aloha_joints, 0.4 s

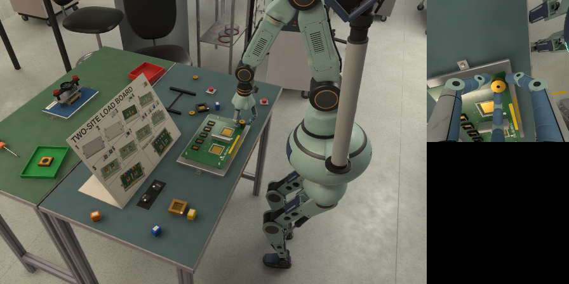R joints 2 8 143 1 21 -127, 275 -8 49, 0 0 -100, -58 82 0, 32, tips 0 -24 146, 21 12 146, -21 13 146. Torso joints 275. Base. Camera 160 1122 987, 15 -71 -68, -98 -21 1
[0.029, 0.146, 2.488, 0.012, 0.370, -2.223, 0.23, 0.000, -0.024, 0.146, 0.021, 0.012, 0.146, -0.021, 0.013, 0.146, 0.275, 0.000, 0.000, 0.000]

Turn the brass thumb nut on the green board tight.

[0.030, 0.145, 2.489, 0.012, 0.370, -2.852, 0.14, 0.000, -0.018, 0.146, 0.014, 0.008, 0.146, -0.016, 0.009, 0.146, 0.275, 0.000, 0.000, 0.000]
